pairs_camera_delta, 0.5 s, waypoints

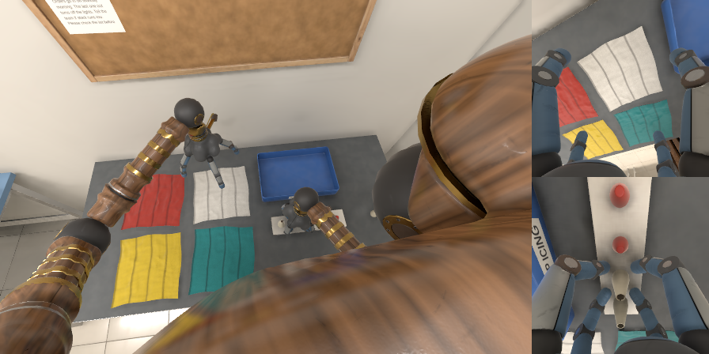R 132 196 1014, 0 43 90, -63 70 -34, 54, tips 0 -37 179, 37 -1 179, 0 37 179, -37 0 179. L -217 -58 909, 0 44 90, 89 -41 20, 195, tips 0 110 179, 110 0 179, 0 -110 179, -110 0 179. Base. Head -28 64. Camera 1860, 0 -43 -90

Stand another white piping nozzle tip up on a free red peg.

R: position x=+4 y=-24 z=-46 grip=+1 thumb thumb_x=+0 thumb_y=+1 thumb_z=+0 index index_x=-1 index_y=+0 index_z=+0 middle middle_x=+0 middle_y=+0 middle_z=+0 ring ring_x=+0 ring_y=+0 ring_z=+0 | L: position x=+0 y=+0 z=+0 rotation rx=+0.0 ry=+0.0 rz=+0.0
